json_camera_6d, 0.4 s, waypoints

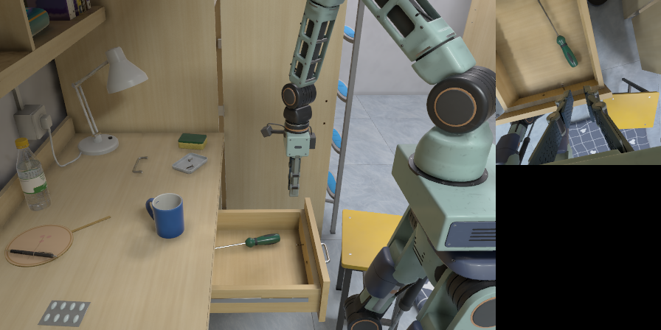R 130 61 1223, 0 86 50, -1 -50 86, 24. Camera 868, 0 -87 -50
{"arm": {"position": [0.130, 0.061, 1.223], "rotation": [-1.000, 0.008, -0.007, -0.010, -0.503, 0.865], "gripper": 0.024}}

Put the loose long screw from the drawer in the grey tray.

{"arm": {"position": [0.130, 0.172, 1.220], "rotation": [-1.000, 0.004, -0.012, -0.012, -0.495, 0.869], "gripper": 0.024}}
